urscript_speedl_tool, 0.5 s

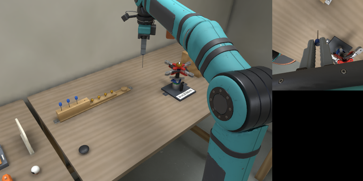R 39 407 855, -2 100 -2, 8 2 100, 11. Camera 1499, 1 59 81, 100 -2 0

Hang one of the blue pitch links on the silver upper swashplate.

speedl(in_tool([-0.209, 0.106, 0.018, -0.01, 0.01, -0.02]), a=5)
rq_move(255)
